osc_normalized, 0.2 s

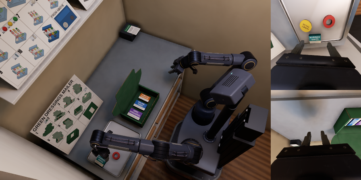R 353 -235 153, 58 1 -81, 0 100 1, 34. L 535 439 100, 6 19 -98, -96 29 0, 82. Base. Camera 131 558 1364, 28 -40 -87, -91 -41 -9

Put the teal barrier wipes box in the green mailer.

[0.002, 0.002, 0.000, 0.000, 0.000, 0.000, 0.38, 0.038, 0.129, -0.034, -0.001, -0.003, 0.167, -0.49, 0.000, 0.000, 0.000]
